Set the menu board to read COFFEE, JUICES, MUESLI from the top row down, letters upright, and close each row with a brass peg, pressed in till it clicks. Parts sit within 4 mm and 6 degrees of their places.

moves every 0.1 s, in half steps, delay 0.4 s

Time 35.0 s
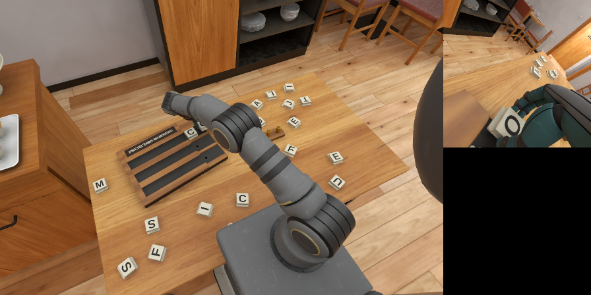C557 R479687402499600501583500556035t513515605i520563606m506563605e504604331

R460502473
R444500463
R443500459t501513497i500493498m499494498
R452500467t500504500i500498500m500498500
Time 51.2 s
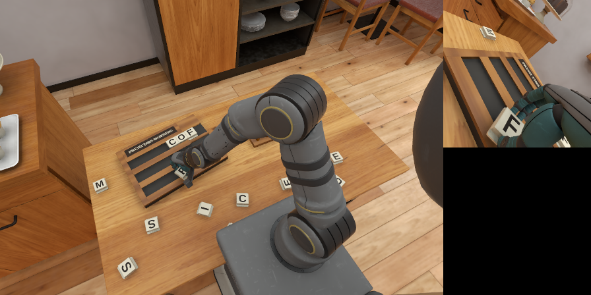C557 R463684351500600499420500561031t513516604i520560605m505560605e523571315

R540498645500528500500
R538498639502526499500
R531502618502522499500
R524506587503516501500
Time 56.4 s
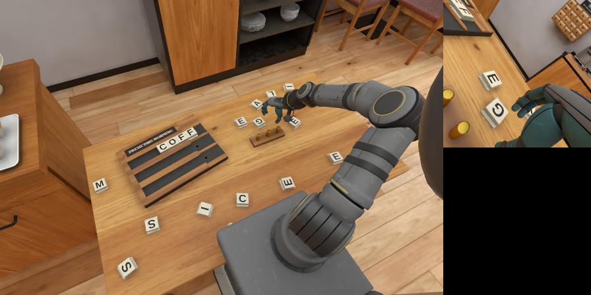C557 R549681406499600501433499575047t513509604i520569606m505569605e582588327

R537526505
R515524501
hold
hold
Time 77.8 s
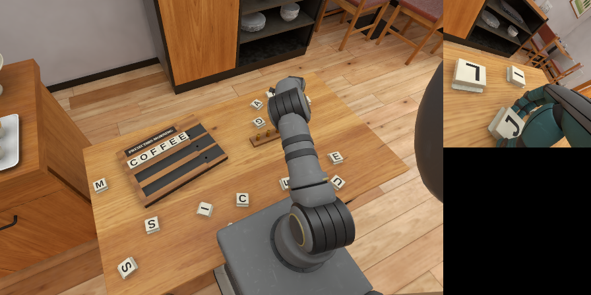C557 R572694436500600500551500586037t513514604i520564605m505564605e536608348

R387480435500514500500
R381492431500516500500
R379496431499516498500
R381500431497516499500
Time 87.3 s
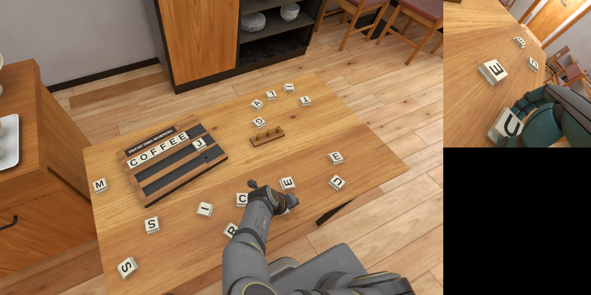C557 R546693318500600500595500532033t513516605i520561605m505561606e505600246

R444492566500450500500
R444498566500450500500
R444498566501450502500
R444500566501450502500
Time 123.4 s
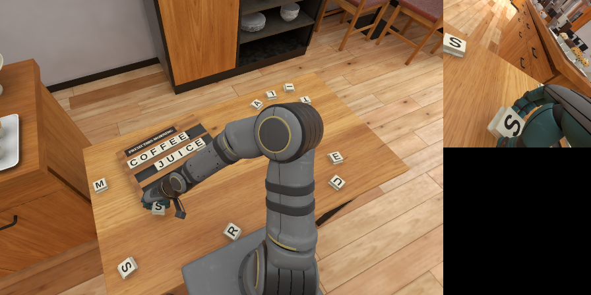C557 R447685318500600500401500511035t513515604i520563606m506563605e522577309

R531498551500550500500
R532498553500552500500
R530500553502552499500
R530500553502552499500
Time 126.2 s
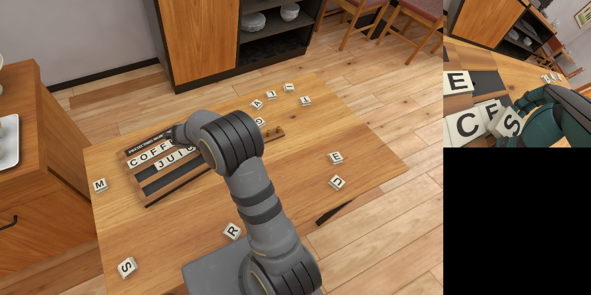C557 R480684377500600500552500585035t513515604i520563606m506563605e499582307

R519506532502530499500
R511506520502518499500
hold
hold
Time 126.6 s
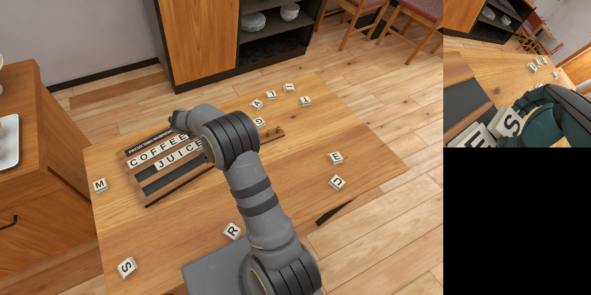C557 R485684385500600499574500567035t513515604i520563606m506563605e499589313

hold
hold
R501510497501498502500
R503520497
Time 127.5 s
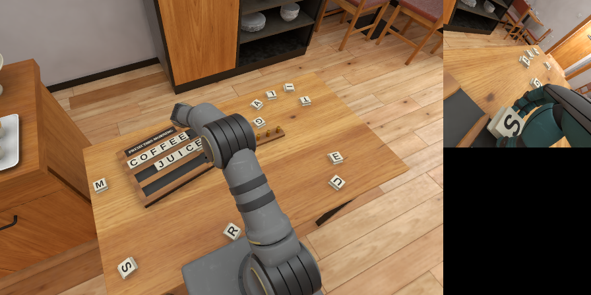C557 R487687389500600500583500557035t513515604i520563606m506563605e499594316

R459502471
R444500461
R440500458t501512498i499493499m500494499
R449500466t500504500i500498500m500498500
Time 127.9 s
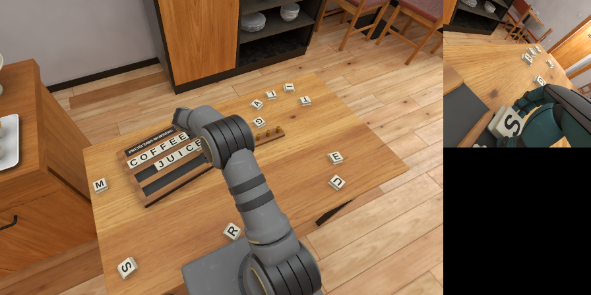C557 R487690389499600501582500557035t513515604i520563606m506563605e498595316

R465500477t500499500i500501500m500501500
R482500489t500499500i500501500
Rt500498500i500502500m500502500
Rt500497500i500502500m500502500
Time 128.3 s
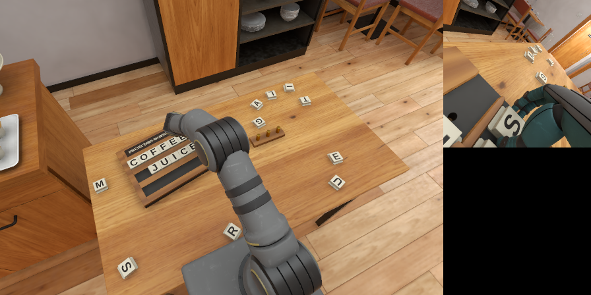C557 R480690383499600502582500557035t513515605i520563606m506563605e495595315

Rt500494500i500505500m500505500
hold
Rt500494500m500502500
Ri499501500
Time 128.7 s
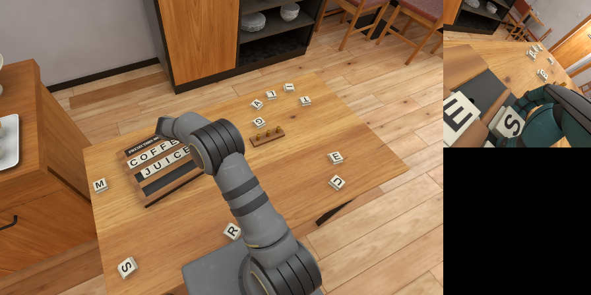C557 R475690380499600502583500556039t513514605i521565606m506565605e493595314

hold
R502498499499500503500
R503496501491500511500
R506492504483500524500
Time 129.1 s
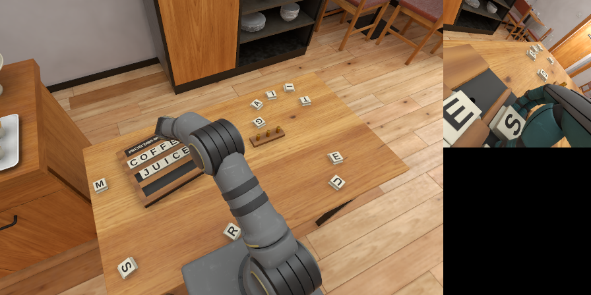C557 R475690380499600502582500557047t513510605i521570606m506569606e493595314

R506488504477500533500t499499500e549480514
R503488503476500535500t500501500
R489490493483500526500t500502500
R474494483
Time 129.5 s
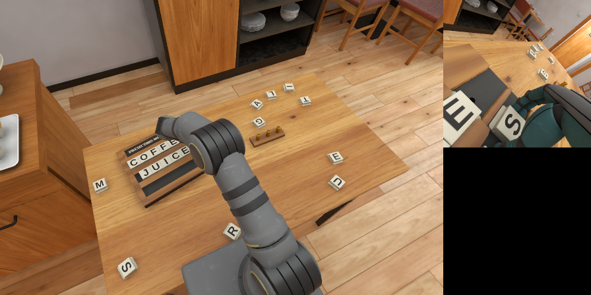C557 R475690380498600500582502556049t513508605i520570606m506569606e494595314

R462498474
R459500471499500503500
R467500475
R476500483
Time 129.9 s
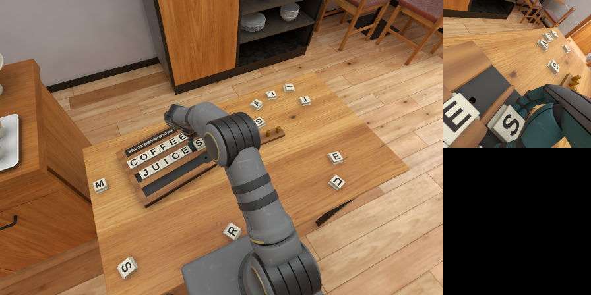C557 R475689380481597488580523555049t513508605i520570606m506569606e501592316

Ri500499500
hold
Rm499499500
R500498500
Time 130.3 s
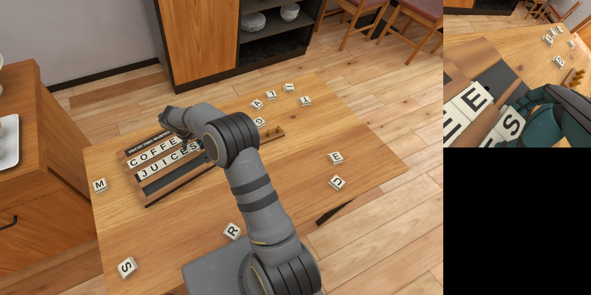C557 R469688376478597487580526555048t513509605i520570606m506569606e500591315

Ri500499499m499499499
hold
Ri501499499
hold
R500498500501500497500
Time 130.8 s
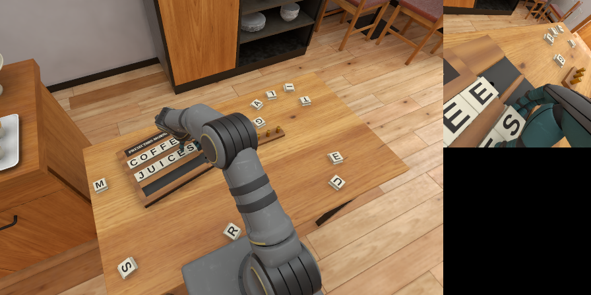C557 R467689375478597487580526555048t513509605i520570606m505569606e499592315

R503492501508500487500
R503484501515498476500
R488480495516490478500t500504499i499497500m500498500
R469482487512480486500t500501500i499500501m501500501
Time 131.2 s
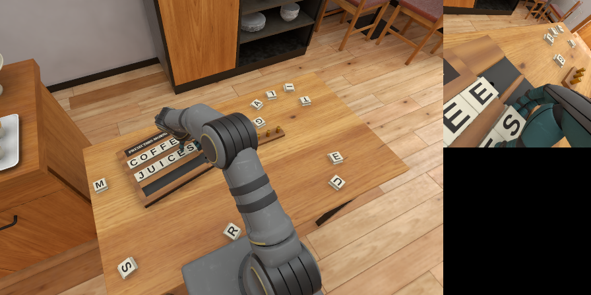C557 R467688375478597487580526555048t513509605i520569605m505569605e499591315

R443488474506468492500
R422494466503458495500
R409498460503452495500
R405500459503448497500e466500473
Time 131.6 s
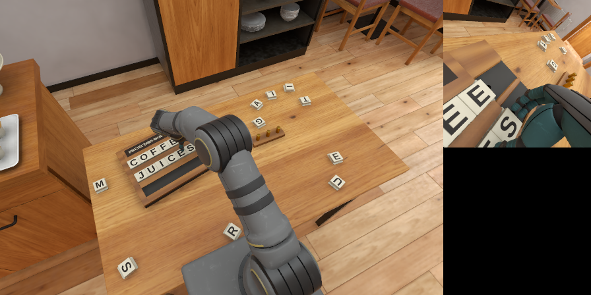C557 R467687375487599492581515557046t513510605i520568605m505569605e496591313

R404500457503448497500
R404500457504448499500
R404498457504448499500
R404500457504448499500
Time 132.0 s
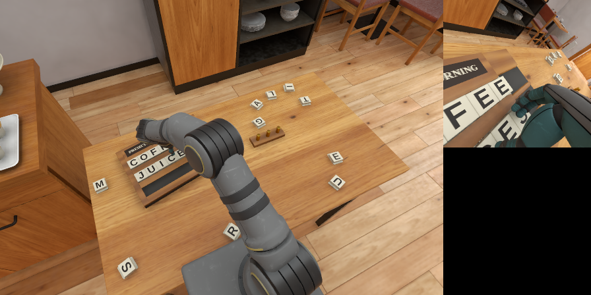C557 R456685370492599493568510573047t513510605i520569606m506569606e491590309

R404498457504446499500
R404500457504446499500
R407498458504448499500
R406500456504448499500
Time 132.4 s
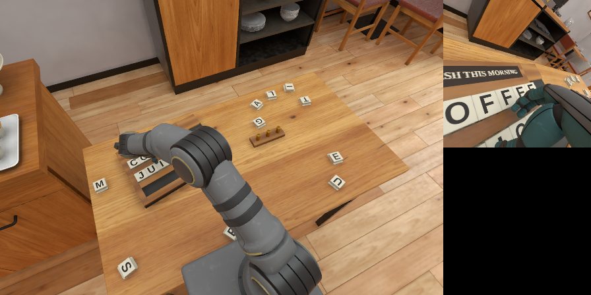C557 R441685363496600494544508589047t513510605i520569606m506569606e486591305

R407498458504448501500
R404500457504448501500
R405498459504448501500e474522483
R404498457504448501500
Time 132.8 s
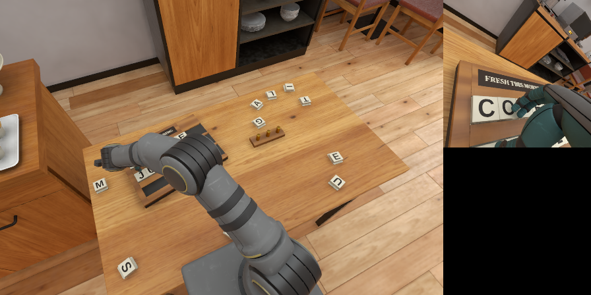C557 R425686356499600495516505599047t513510605i520569606m506569606e482593303

R406498456503448501500
R409500458503448503500
R424500466503456503500
R444502476503468503500
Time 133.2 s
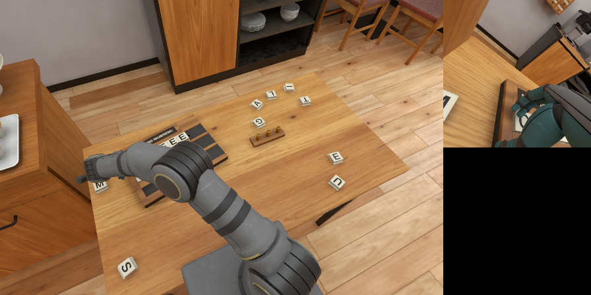C557 R410686349501600497487503599047t513510605i520569606m506569606e478596301

R469502487503482501500
hold
hold
hold
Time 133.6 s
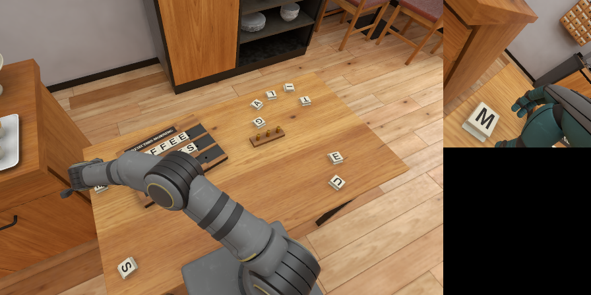C557 R395686343501600499459501591047t513510605i520569606m506569606e474602299

hold
R498514501
R494530500498498501500
R494542500
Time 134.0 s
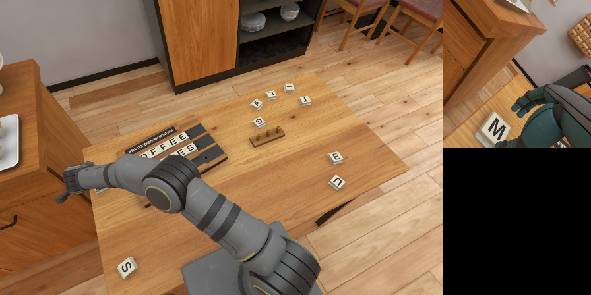C557 R391686341500600500452500588047t513510605i520569606m506569606e473604299

R498542501t500503500i500497500m500497500
R501532502t500505500i500495500m500494500
R503522501
Rt500505500i500495500m500494500
Rt500504500i500494500m500494500
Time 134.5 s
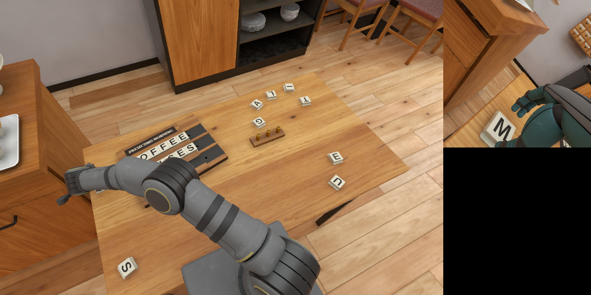C557 R390690341500600500452501588047t513510605i520569606m506569606e472607299

Rt500504500i500494500m500494500
R503500501t500499500i500494500m500499500
R503488501t500505499i500498499m500498499
R505474503t501512498i500496499m499496499
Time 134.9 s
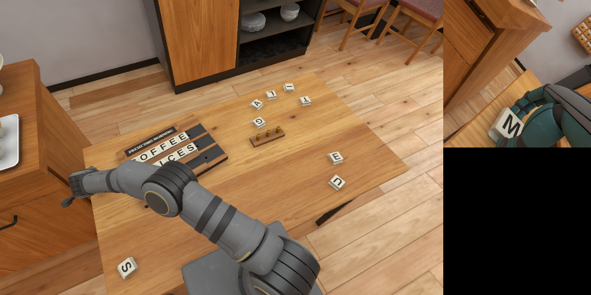C557 R390694341500600500452501587037t513514605i520564606m506563606e471610299

R523454507t501519496i499494498m499493497
R549440514501498502500i499492498
R583446524t501518496i499491498m500491497
R608462530500496500500t501517496e559404506
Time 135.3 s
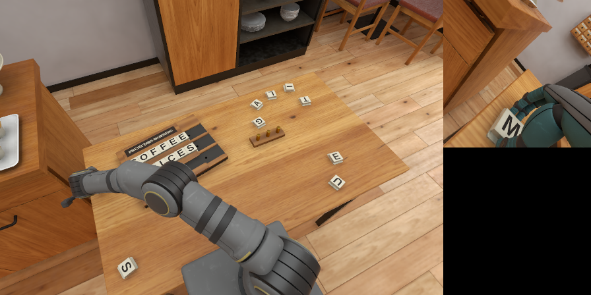C557 R390694341500600500452500587034t513514605i520560606m506560606e471610299

R625480536
R632492538499496498500
R634498539
R636500538
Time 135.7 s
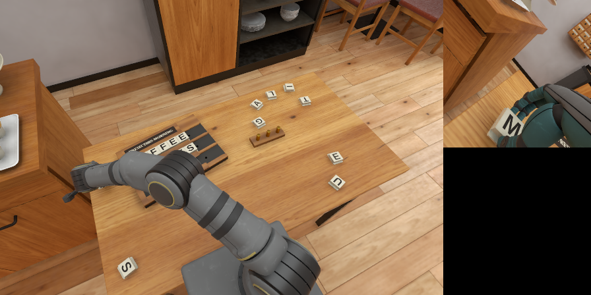C557 R395686342499600500451500587031t513517604i520560605m505560605e476600301

R636500536499498498500
R634500537499496498500
R634500537
R634500537497496499500
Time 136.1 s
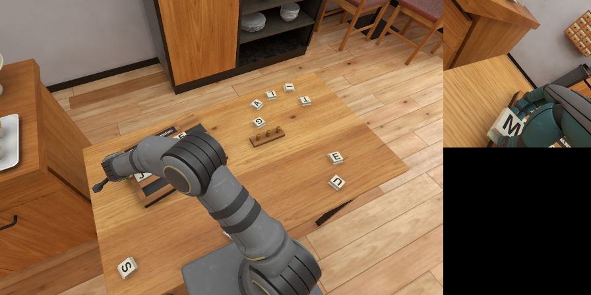C557 R415684348499600500449499586031t513517604i520560605m506560605e485587301

R633500535
R633500535498496501500
R633502535500496500500
R632500538500496500500
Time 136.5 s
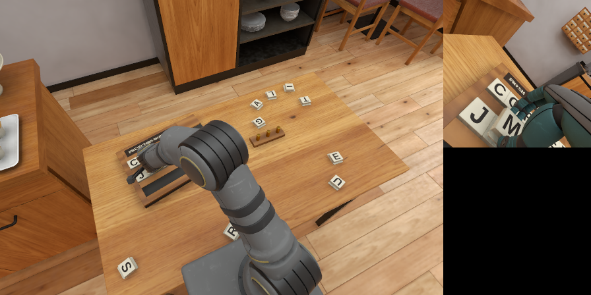C557 R436684355500600501447499585031t513517604i520560605m506560605e493579300

R632500538500496500500
R627500537500496500500
R608504530
R581504524500498500500
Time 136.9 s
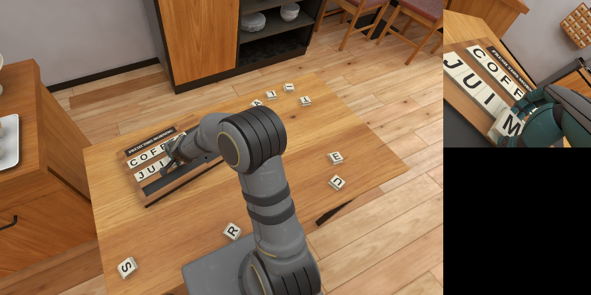C557 R458684360500600500446500584031t513517604i520560605m506560605e509576305

R547504514
hold
hold
R503500501
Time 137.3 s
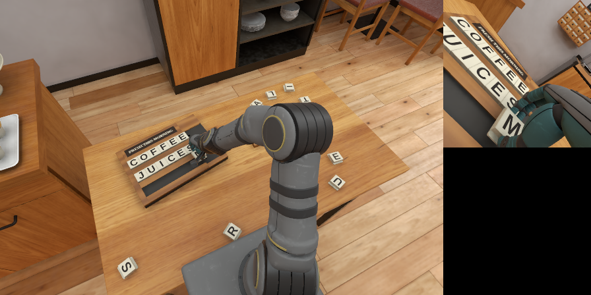C557 R478684366500600500444500583031t513517604i520560605m506560605e526576308

hold
hold
R500512500
R498522501501500502500
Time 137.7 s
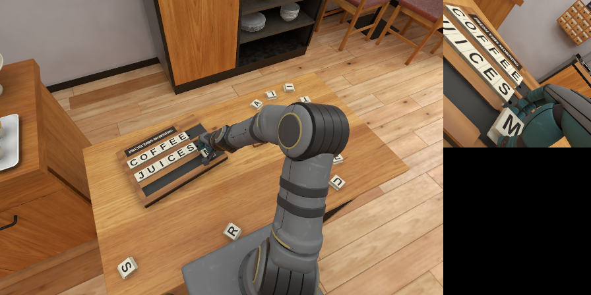C557 R484685368500600500444500583031t513517604i520560605m506560605e531577309

R498526501
R498524501t501513498i499493499m500493499
R499516498t500504500i500498500m500498500
R499512498t500499500i500501500m500501500
Rt500499500
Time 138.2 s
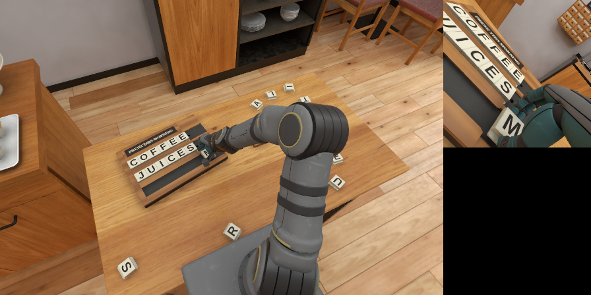C557 R484687368500600500444500583031t513517604i520560605m506560605e532578310

Rt500499500i500502500m500502500
Rt500497500i500502500m500502500
Rt500495500i500506500m500505500
Rt500494500i500507500
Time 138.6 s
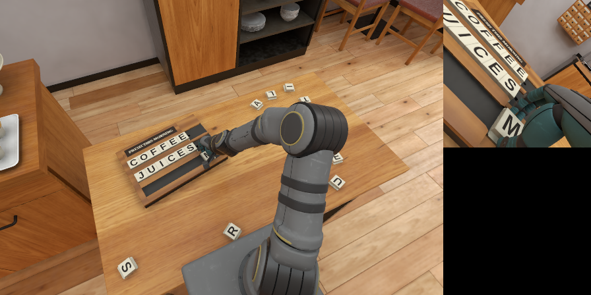C557 R484690368499600500444499583034t513515605i520561606m506561606e534581312

Rt500493500
Rt500492500i500508500m500504500
Rt500491500
Rt500490500i501509500
R500496500t500487500i501508499m499506500
R502484499t500486500i500502500m499507500
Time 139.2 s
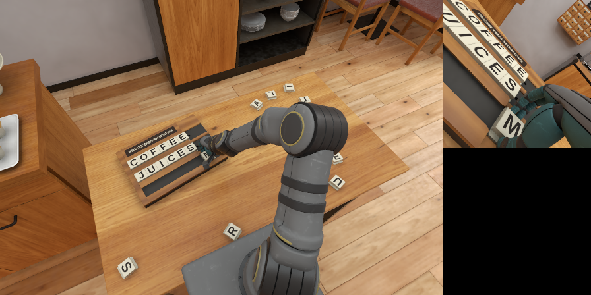C557 R484690368499600500444499583037t513515604i519563605m506565605e534581312

R513474496t500488499i500499500
R537474492500498500500t500501500m500501500
R570480484t500506500m501498500
R603490475500496500500
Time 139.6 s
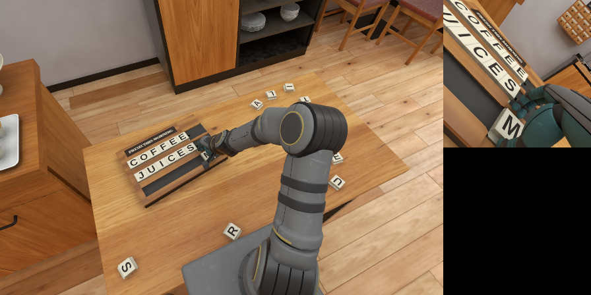C557 R483690368499600500444499583047t513511604i520572605m506568605e533581312

R625494471500496500500
R636498467500496500500t500502500m500499500
R640500466500496500500
R643500467500496500500
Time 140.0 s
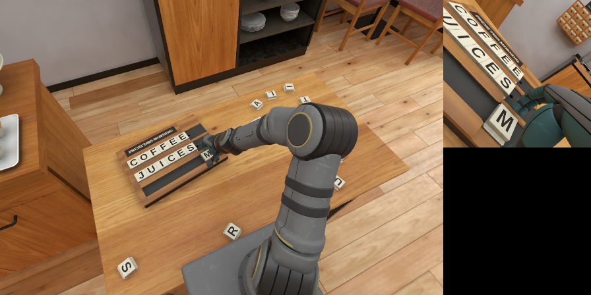C557 R488686367499600500443499582056t513503604i520571605m505572605e537578309

R643500467500496500500
R643500467499496498500
R642500465499496498500e564518419
R642500465497496499500e553518422
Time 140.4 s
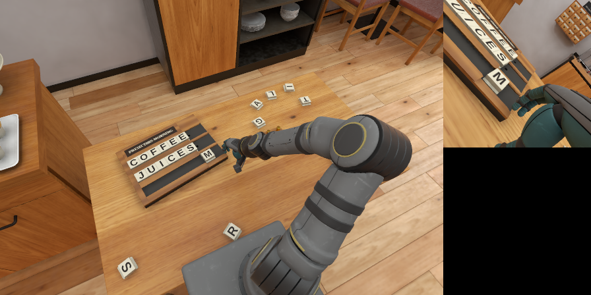C557 R509685362499600501442499581051t513507604i520571605m506571605e554579300

R643500467498496501500e546520427
R643500467498496501500
R643500467500496500500
R640500466500496500500
